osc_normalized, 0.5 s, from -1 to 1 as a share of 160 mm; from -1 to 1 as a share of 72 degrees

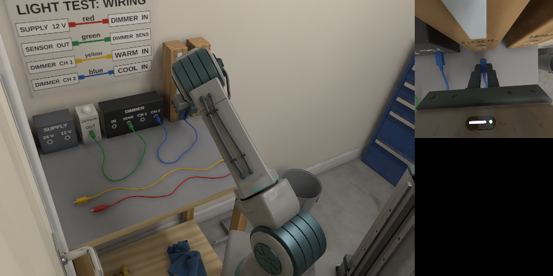R 409 -590 905, 25 -30 -92, -76 -65 0, 12. Base. Camera 183 407 1616, 10 -78 -62, -98 -19 8

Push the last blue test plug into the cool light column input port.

[0.061, -0.061, 0.005, 0.000, 0.000, 0.009, 1.00, 0.000, 0.000, 0.000]
